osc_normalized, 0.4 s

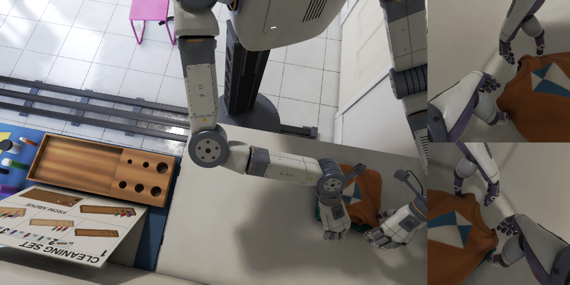R 604 44 63, 9 1 -100, 98 17 9, 64, tips 15 7 125, 21 86 126, 4 87 125, -13 86 122, -28 89 109. L 660 171 65, 5 -7 -100, -54 84 -9, 65, tips 15 -7 124, 21 -87 125, 4 -86 125, -12 -87 122, -28 -89 109. Base. Camera 525 -294 893, -30 6 -95, 25 97 -2

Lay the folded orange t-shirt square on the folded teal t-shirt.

[0.010, -0.052, 0.020, 0.000, 0.000, 0.000, -0.35, 0.000, 0.000, 0.000, 0.000, 0.000, 0.000, 0.000, 0.000, 0.000, 0.000, 0.000, 0.000, 0.000, 0.000, 0.000, 0.040, 0.012, 0.018, 0.000, 0.000, 0.000, -0.35, 0.000, 0.000, 0.000, 0.000, 0.000, 0.000, 0.000, 0.000, 0.000, 0.000, 0.000, 0.000, 0.000, 0.000, 0.000, 0.000, 0.000, 0.000]
